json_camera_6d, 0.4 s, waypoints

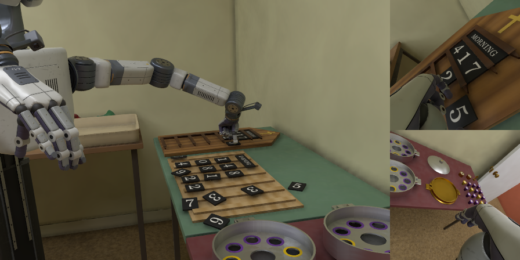R -225 36 570, 5 97 25, 90 6 -43, 96, tips 15 -12 123, 21 106 124, 4 106 125, -13 107 122, -28 104 102. L 164 53 1635, 5 97 25, 19 23 -95, 34, tips 15 -13 111, 15 -81 111, 6 -44 65, -10 -41 59, -22 -42 53. Base. Camera 488, -5 -97 -25
{"right": {"position": [-0.225, 0.036, 0.570], "rotation": [0.428, -0.244, 0.870, 0.902, 0.062, -0.427], "gripper": 0.096, "thumb": [0.015, -0.012, 0.123], "index": [0.021, 0.106, 0.124], "middle": [0.004, 0.106, 0.125], "ring": [-0.013, 0.107, 0.122], "little": [-0.028, 0.104, 0.102]}, "left": {"position": [0.164, 0.053, 1.635], "rotation": [0.980, -0.097, 0.177, 0.195, 0.234, -0.952], "gripper": 0.034, "thumb": [0.015, -0.013, 0.111], "index": [0.015, -0.081, 0.111], "middle": [0.006, -0.044, 0.065], "ring": [-0.010, -0.041, 0.059], "little": [-0.022, -0.042, 0.053]}, "base": [0.000, 0.000, 0.000]}

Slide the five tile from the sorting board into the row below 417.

{"right": {"position": [-0.225, 0.037, 0.570], "rotation": [0.429, -0.244, 0.870, 0.902, 0.062, -0.427], "gripper": 0.096, "thumb": [0.015, -0.012, 0.123], "index": [0.021, 0.106, 0.124], "middle": [0.004, 0.106, 0.125], "ring": [-0.013, 0.107, 0.122], "little": [-0.028, 0.104, 0.102]}, "left": {"position": [0.163, 0.033, 1.630], "rotation": [0.980, -0.097, 0.176, 0.194, 0.234, -0.953], "gripper": 0.037, "thumb": [0.015, -0.012, 0.112], "index": [0.015, -0.082, 0.113], "middle": [0.006, -0.044, 0.073], "ring": [-0.010, -0.041, 0.064], "little": [-0.021, -0.039, 0.059]}, "base": [0.000, 0.000, 0.000]}
